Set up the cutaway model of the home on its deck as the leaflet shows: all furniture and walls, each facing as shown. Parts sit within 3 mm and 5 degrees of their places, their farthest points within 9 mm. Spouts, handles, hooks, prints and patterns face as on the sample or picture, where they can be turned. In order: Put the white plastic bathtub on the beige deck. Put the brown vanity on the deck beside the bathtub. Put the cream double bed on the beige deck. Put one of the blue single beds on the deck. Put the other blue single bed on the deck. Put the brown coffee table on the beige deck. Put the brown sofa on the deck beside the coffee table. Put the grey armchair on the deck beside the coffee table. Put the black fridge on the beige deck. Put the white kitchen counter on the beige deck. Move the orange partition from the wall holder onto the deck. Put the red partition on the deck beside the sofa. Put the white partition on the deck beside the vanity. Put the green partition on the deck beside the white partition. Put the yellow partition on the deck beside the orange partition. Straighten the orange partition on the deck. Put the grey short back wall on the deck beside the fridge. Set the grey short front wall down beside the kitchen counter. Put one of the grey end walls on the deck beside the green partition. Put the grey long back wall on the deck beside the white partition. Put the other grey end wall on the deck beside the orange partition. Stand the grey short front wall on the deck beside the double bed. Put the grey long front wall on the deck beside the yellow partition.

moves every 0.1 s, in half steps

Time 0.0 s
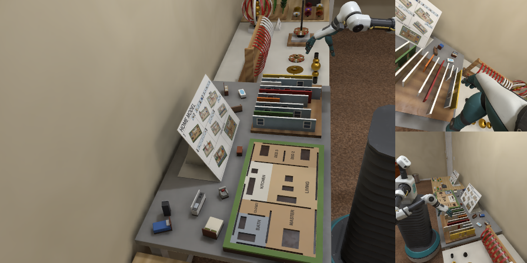C539 R622701630500600500412500547096t515488623i521606624m504606625r487607622l472604602e721675611

R496496498
hold
Ri501500500r500489501l500498501
Ri502500500m501500500r500458494l502476507
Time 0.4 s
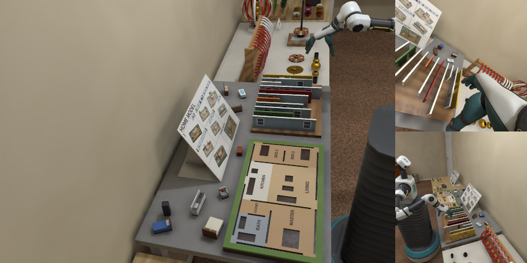C539 R622701631500600500412500547096t515488623i522605624m504606625r487598623l472602604e721676611

Ri502500500m502500500r502437467l506446496
Rm502500500r503451448l507440468
Rr502479458l505463455
Rl501490466
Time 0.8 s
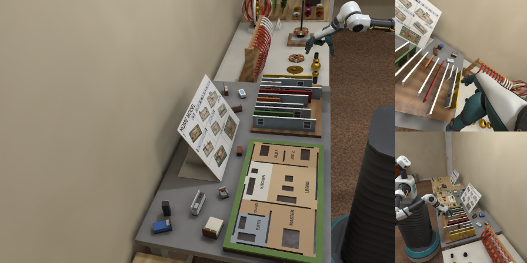C539 R622701631500600500412500547096t515488623i523606624m506606625r490540572l479537570e721676611

hold
Rr500500498l500502495
R497498499r500500498l500501497
R497498507501504502500r500500498l501500498
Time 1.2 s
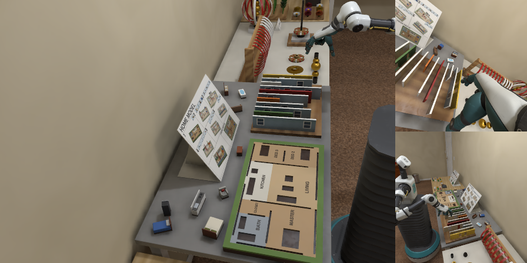C539 R622701631500600500412500547096t515488623i523606624m506606625r490540569l478539561e721676611

R497500517502508503500r500500498e497518499
R498504528504514502500r500500498e488540496
R496512539505518504500
R497518548505524504500r500501499
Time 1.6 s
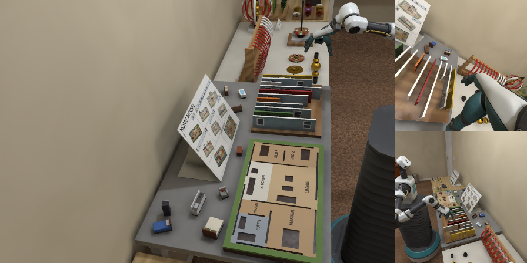C539 R622703638498600502417497556096t515488623i523606624m506606625r490539567l479539560e718684610

R497524548503526505500
R500530546502530503500
R503536539500532500500
R502542530499532498500
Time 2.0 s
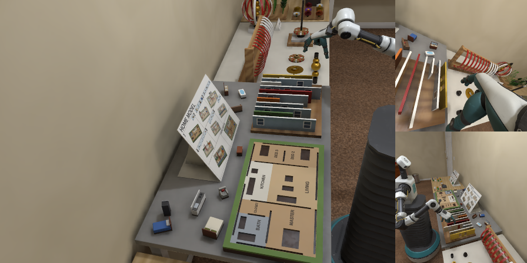C539 R622710647496600503431495572096t515488623i523606624m506606625r490540567l479539560e710699607

R500542522498528497500
R500538514497526495500
R500532507497522495500
R498526501498516497500
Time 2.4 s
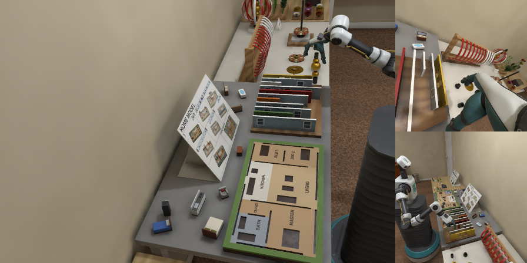C539 R622718650500600501444499583096t515488623i523606624m506606625r490540567l479539560e699712601

R499516498499510498500
hold
hold
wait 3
R499494496
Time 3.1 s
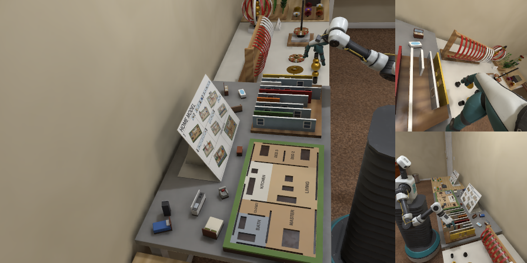C539 R622720650500600500447500585096t515488623i523606624m506606625r490540567l479539560e697714599

R500492493
hold
hold
hold
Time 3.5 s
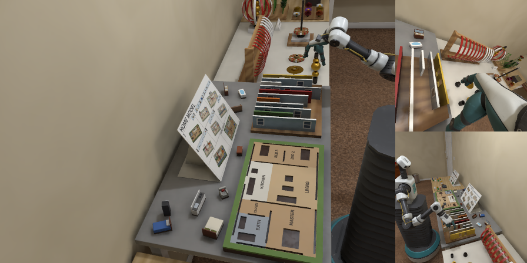C539 R622720650500600500447500585096t515488623i523606624m506606625r490540567l479539560e696714599

B501499503
B502496513
B505491528
B509486544
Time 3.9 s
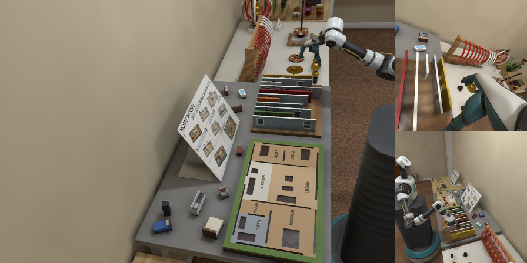C539 R614719649500600500442499582096t515488623i523606624m506606625r490540567l479539560e693714602

B512482557
B514479566
B514478571
B515477574
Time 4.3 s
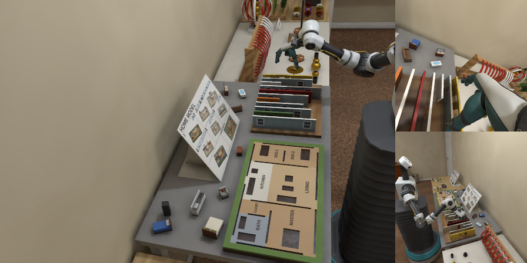C539 R582720645500600500428500569096t515488623i523606624m506606625r490540567l479539560e671714613

B515478572
B513481564
B511483555
B508487544
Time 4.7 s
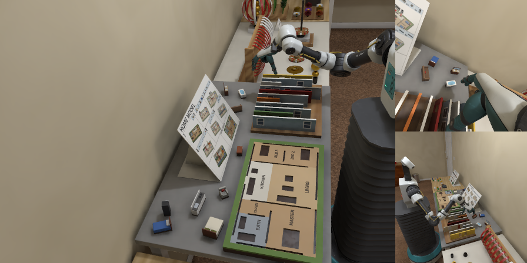C539 R555720635500600500416500555096t515488623i523606624m506606625r490540567l479539560e646714620

B505491528
hold
hold
hold
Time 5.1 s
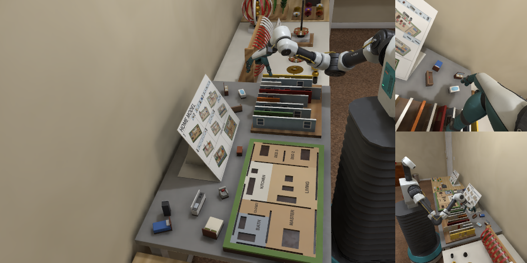C539 R551719633500600500415500552096t515488623i523606624m506606625r490540567l479539560e640714621

hold
hold
hold
hold
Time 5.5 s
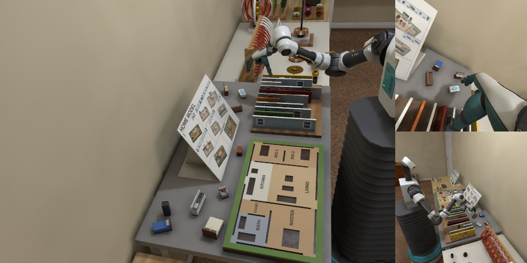C539 R550720633500600500415500552096t515488623i523606624m506606625r490540567l479539560e640714621

hold
hold
R495506503500494500500t500511501i500485501m500488500
R487516514500486500500
R477530526500476500500t500513501i500488500m500488500
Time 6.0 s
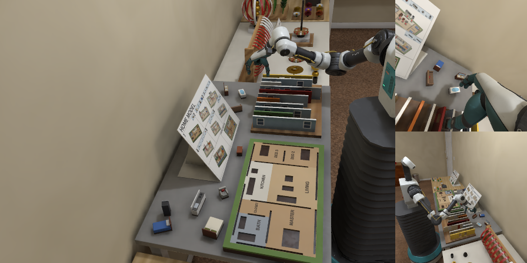C539 R549722635500600500411500546080t515498624i523591625m506595625r490540567l479539560e640714622

R470538530500470500500t500512500i501491500m500488500
R466546536501466502500t500511500i501495500m500489500
R466546536501466502500t500504500i500495500m500495500
R465548537501464502500i500499500
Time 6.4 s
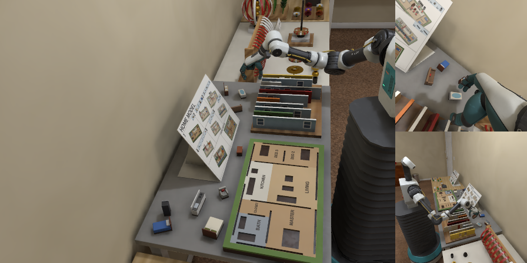C539 R542732643500600500403500524061t515508625i524584625m506585625r490540567l479539560e639713622

R463548538501464502500t500507500i499496500m500497500r500500498l500500499
R465548537500464500500t500502500i500499500m500499500r500500499
R465550537500464500500t500507500i500496500m500495500r500500499
R468552534501466502500t500498500i500501500m501500500r500500501
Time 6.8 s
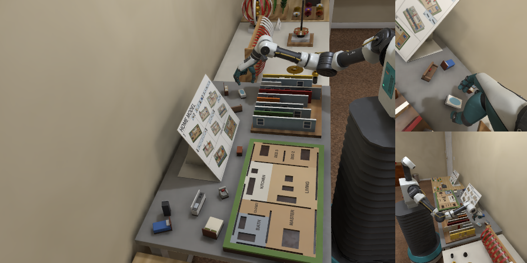C539 R534743651501600499400501498053t515513625i524581626m506582625r490540565l479539559e630711619

R471556532501468502500m500501500l500500501
R480550521501478502500
R488542511501486502500
R498524504503494501500
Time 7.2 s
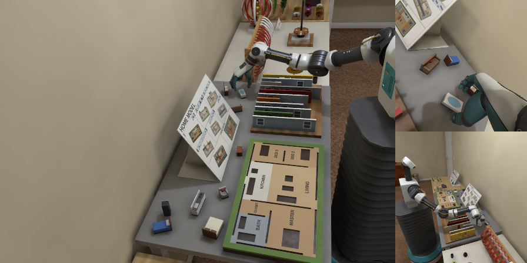C539 R530754655500600499401500484058t515510625i523583625m506583625r490540566l479539560e619706615

hold
hold
R503496498
hold
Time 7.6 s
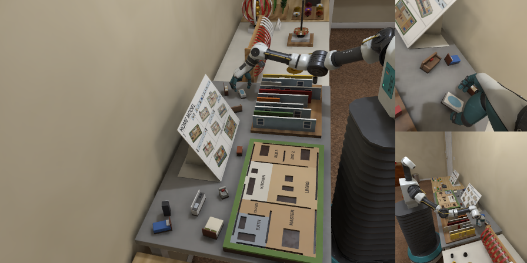C539 R530754655500600500401500484058t515510625i523583625m506583625r490540566l479539560e618706614

R502504499t500505500i500495500m500495500
R502518499
R502528499i500495500m500495500
R502530499t500504500i500495500m500495500
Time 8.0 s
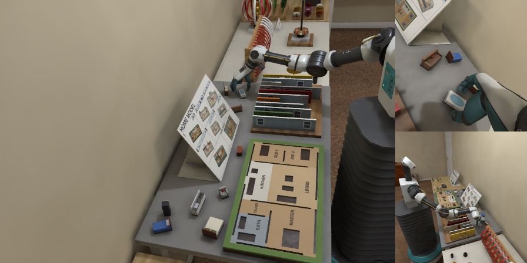C539 R529759656500600500401500484048t515515625i523578626m506578625r490540566l479539560e617706613

R502522499t500504500i500495500m500495500
Rt500504500i500495500m500495500
Rt500504500i500495500m500495500
Rt500505500i500495500m500495500
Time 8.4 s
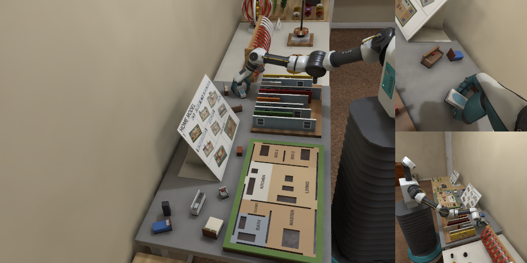C539 R529762656500600500401500484036t515520625i523571626m506571626r490540566l479539560e615705612

Rt500505500i500495500m500495500
Rt500505500i500494500m500495500
Rt500505500i500494500m500495500
Rt500501500i500497500m500494500
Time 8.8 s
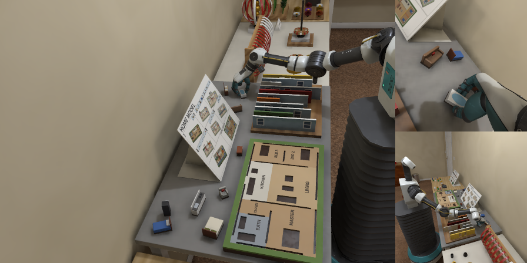C539 R529762656500600500401500484027t515523625i524565626m506566626r490540566l479539560e615705612

Rt500506499i500498499m500498499r500500499l500500499
Rt501515496i499494498m500495497r500500497l501501498
Rt502524493i499490497m500492496l501500497
Rt502524493i499489497m500490496r500500497l501500497
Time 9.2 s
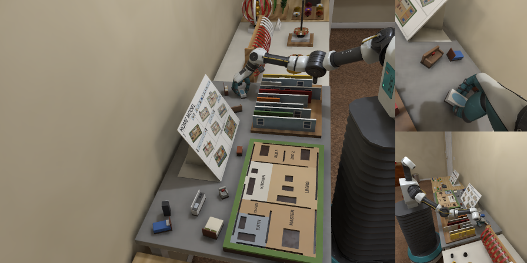C539 R529762656500600500401500484025t515526624i524565625m506566625r490540564l479539557e615705612

Rt502524493i498487497m499488496r500500497
R505494497i498487496r500500497l501500498
Rr500500497l500501498
Rr500500497l500500498
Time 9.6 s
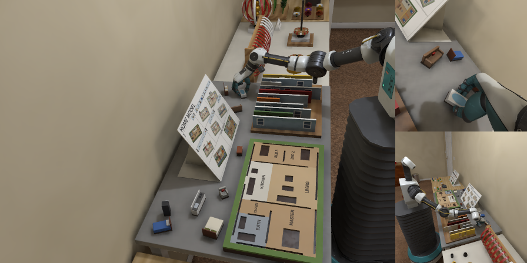C539 R529762656500600500401500484025t515525625i524565626m506565625r490540560l479540555e616706613

Rl500500498
Rm500489495r500501497l500501498
hold
R504492495
R505478494m500490496r500501499l500501499
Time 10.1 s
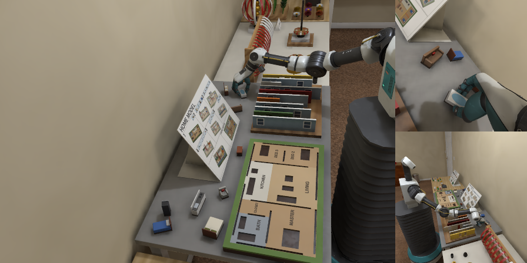C539 R529761655500600500401500484024t515525625i524564626m506565625r490541557l479541552e616706613

R508458494
R518434490
R532420480r499501499
R549416469
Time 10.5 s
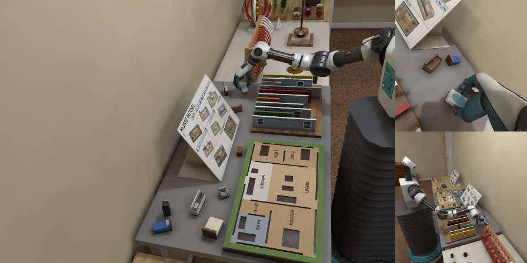C539 R533751654500600501401500484025t515525625i524564626m507565625r490542556l478541551e624708617

R559424459
R566432454
R567438453
R558450460
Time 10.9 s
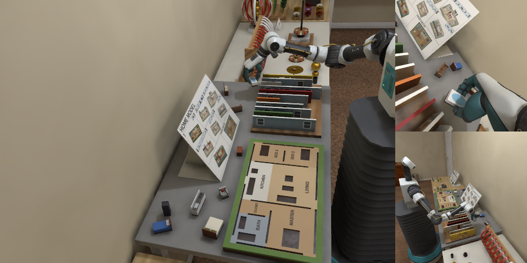C539 R545737645500600501401500484025t515525625i524564626m507565625r490542556l478542551e644706629

R542464469
R524478481
R509488492
hold
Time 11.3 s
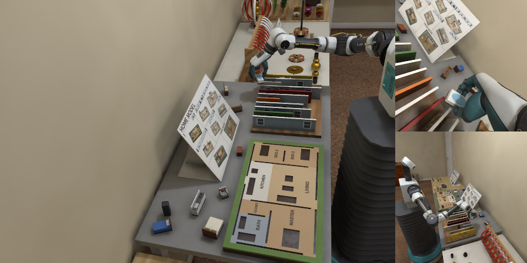C539 R551732641500600501401500484025t515525625i524564626m507565625r490542556l478542551e653698635

hold
hold
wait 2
R502498499
R500498500
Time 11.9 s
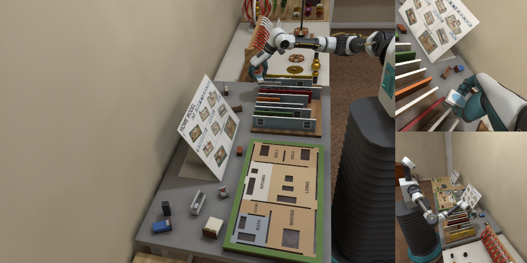C539 R551732641500600500401500484025t515525625i524564626m507565625r490542556l478542551e652698635

Rt503524492r500501500
hold
hold
B500500502
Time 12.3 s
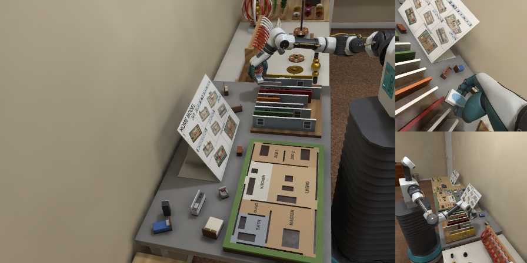C539 R550732642500600500401500484024t516525624i524565626m507565625r490543556l478542551e652698635

B499500509
B497501522
B495501535
B493501547
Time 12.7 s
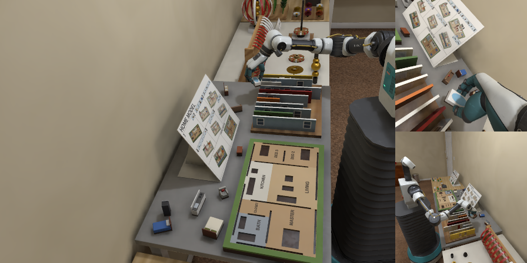C539 R544733634500600500402500478024t516525624i524565626m507565625r490543556l478542551e646698634

B491501557
B490501566
B489501573
B489501577
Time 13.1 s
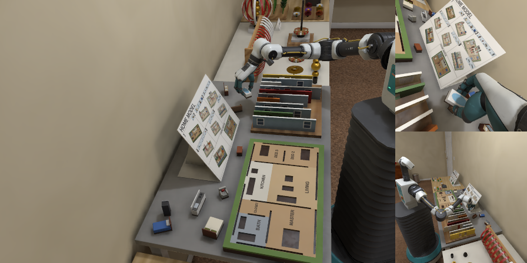C539 R529732609500600500408500460024t516525624i524565626m507565625r490543556l478542551e629698627

B489501578
B489501578
B489501574
B490501570
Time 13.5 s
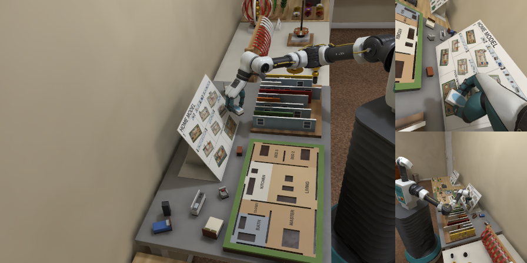C539 R516733574500600500419500441024t516525624i524565626m507565625r490543556l478542551e609698615

B491501562
B492501553
B494501542
B496500531
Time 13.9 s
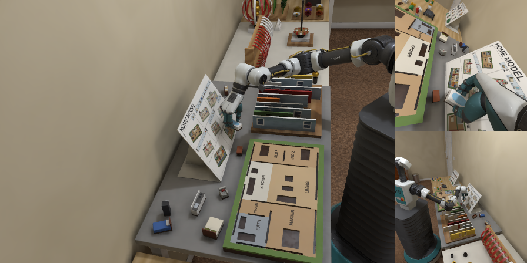C539 R512732549500600500430500429024t516525624i524565626m507565625r490543556l478542551e598698603

B498500517
B499500508
B499499510
B499498522
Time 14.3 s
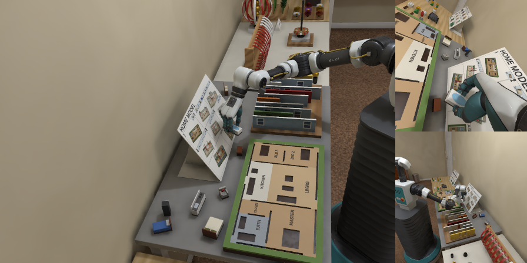C539 R511733542500600500433500426024t516525624i524565626m507565625r490543556l478542551e595698600

B499497537
B499495548
B498494559
B498493567
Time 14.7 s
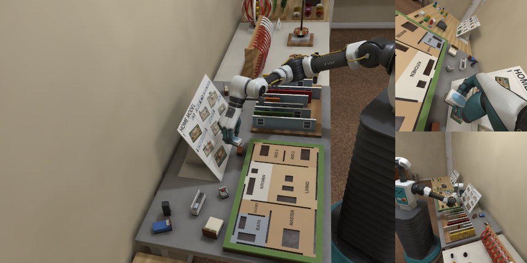C539 R509732521500600500443500418024t516525624i524565626m507565625r490543556l478542551e584698590

B498493573
B498492578
B498493578
B498493577
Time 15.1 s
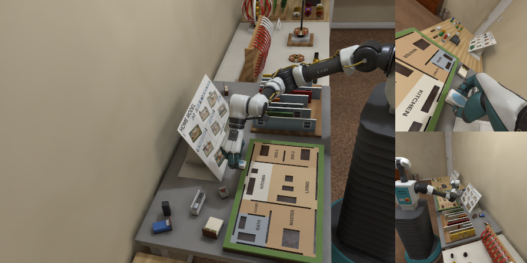C539 R511733485500600500463500407024t516525624i524565626m507565625r490543556l478542551e569698569

B499493574
B499493568
B498494560
B498495550
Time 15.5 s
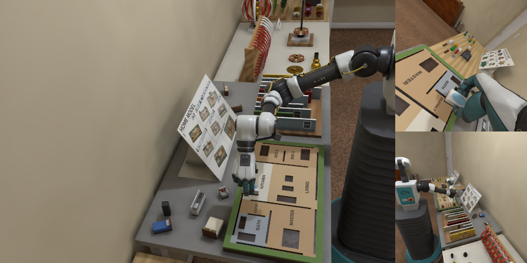C539 R519733454500600500482500402024t516525624i524565626m507565625r490543556l478542551e559698548

B499496540
B500498526
B500499514
hold
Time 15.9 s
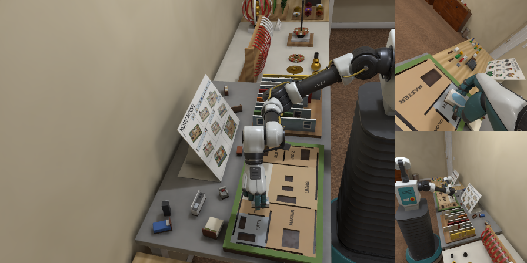C539 R525733441500600500491500400024t516525624i524565626m507565625r490543556l478542551e557698538

hold
hold
hold
R503496501
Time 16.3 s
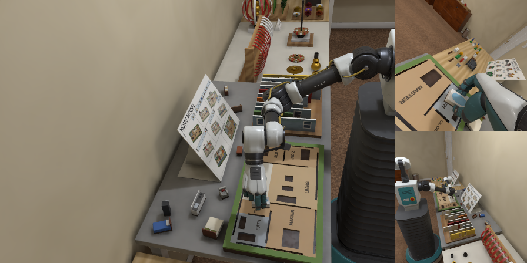C539 R525733441500600500491500400024t516525624i524565626m507565625r490543556l478542551e557698538

hold
hold
R493506493500504500500
R480518485500510500500t504524493
R466534472500514500500
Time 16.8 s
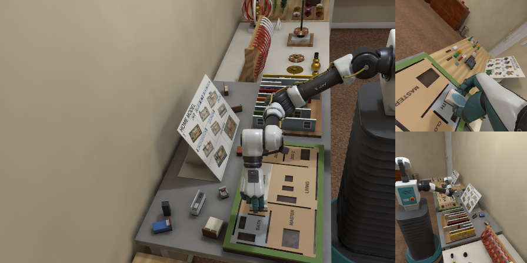C539 R522735439500600500487500401025t516525624i524565626m507565625r490543556l478542551e559702535

R459544465500518500500
R459554462500520500500
R464554469499518503500
R476546480499512503500
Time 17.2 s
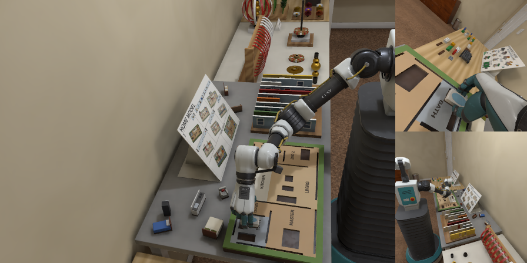C539 R514747432500600500474500403025t517525624i524565626m507565625r490543556l478542551e566712520

R486534490
R495516496
R500504500
Rt501524493
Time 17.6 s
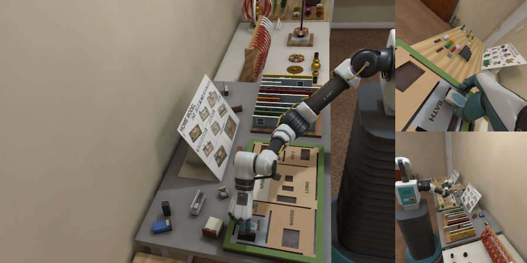C539 R513751431500600500473500404025t517525624i524565626m507565625r490543556l478542551e568713516

hold
hold
R498500487
R493504473
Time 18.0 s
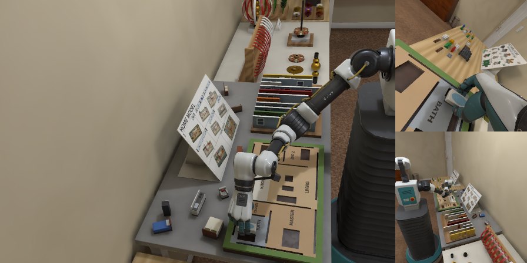C539 R512751429500600500473500404025t516525624i524565626m507565625r490543556l478542551e568713515

R495512472
R497516485
R501518497
R501512502
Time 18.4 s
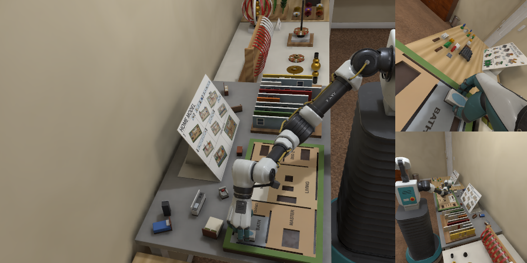C539 R511755426500600500473500404024t516525624i524565626m507565625r490543556l478542551e570713508

R504506502498498501500
R504500502
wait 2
Rt501512497i499494498m499495498
R501496502t501500500i500499500m500499500
Rt500498500i500502500m500502500
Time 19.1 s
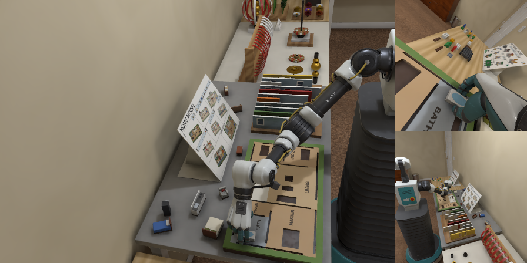C539 R511756426500600499474499403027t516524625i524566626m506566626r490543556l478542551e570714508

Rt500496500i500504500m500504500
Rt499491500i500511500m500511500r500499502l500499501
R504492502t499489500i500513500m500513500r500498504l500499504
R504476502t499493500i500509500m500509500r500499503l500499503
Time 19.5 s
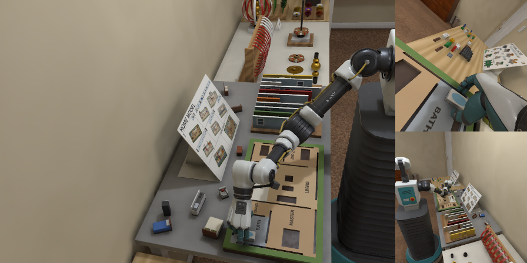C539 R511756426500600499474499403049t515514625i524578626m506578626r490541559l478540554e570714508

R506458505t500498500r500499506l501498503
R526444523l501498503
R549440546r500499505l501499503
R569448564r500500502
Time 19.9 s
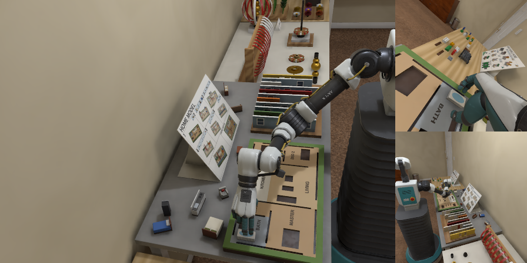C539 R517745432499600499474499403051t515514625i524580626m506580626r490540565l479539558e567713518

R578460570r500500502l500500502
R570476559
R553484541
R529492521
